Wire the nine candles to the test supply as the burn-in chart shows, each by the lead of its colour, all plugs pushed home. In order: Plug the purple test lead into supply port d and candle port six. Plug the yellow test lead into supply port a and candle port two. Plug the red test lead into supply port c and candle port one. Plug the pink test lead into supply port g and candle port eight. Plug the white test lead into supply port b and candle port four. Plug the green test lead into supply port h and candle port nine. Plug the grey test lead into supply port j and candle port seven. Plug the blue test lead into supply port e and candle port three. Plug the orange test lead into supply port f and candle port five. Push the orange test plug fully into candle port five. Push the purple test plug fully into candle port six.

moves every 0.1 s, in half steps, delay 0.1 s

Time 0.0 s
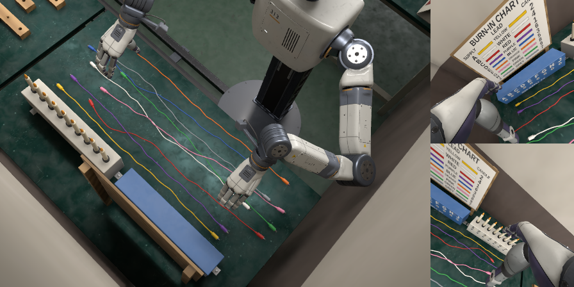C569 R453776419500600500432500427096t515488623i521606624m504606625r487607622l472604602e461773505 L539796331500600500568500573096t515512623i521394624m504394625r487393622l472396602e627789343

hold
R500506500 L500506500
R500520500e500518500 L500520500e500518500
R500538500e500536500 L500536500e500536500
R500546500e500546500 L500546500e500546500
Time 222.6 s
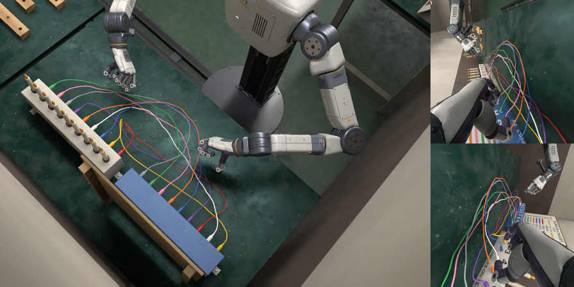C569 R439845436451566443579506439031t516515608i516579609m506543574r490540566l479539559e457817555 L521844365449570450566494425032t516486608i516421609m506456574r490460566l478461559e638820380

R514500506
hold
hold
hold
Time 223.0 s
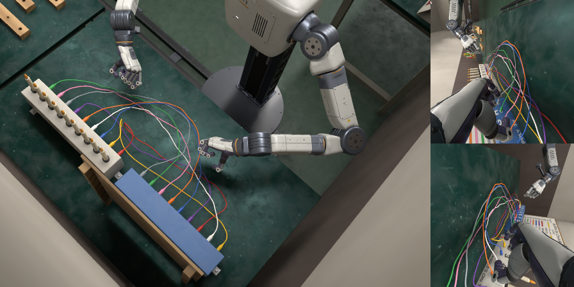C569 R443845438451566443579506439031t516515608i516579609m506543574r490540566l479539559e458816558 L521844365449570450566494425032t516486608i516421609m506456574r490460566l478461559e638820380

hold
hold
hold
hold
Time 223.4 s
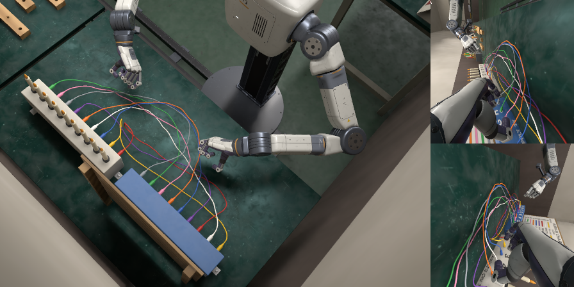C569 R443845438451566443579506439031t516515608i516579609m506543574r490540566l479539559e458816558 L521844365449570450566494425032t516486608i516421609m506456574r490460566l478461559e638820380

hold
hold
hold
hold
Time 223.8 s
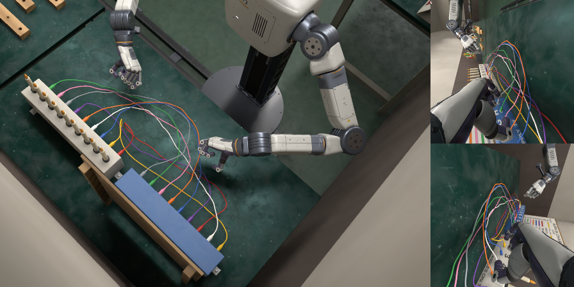C569 R443845438451566443579506439031t516515608i516579609m506543574r490540566l479539559e458816558 L521844365449570450566494425032t516486608i516421609m506456574r490460566l478461559e638820380

done
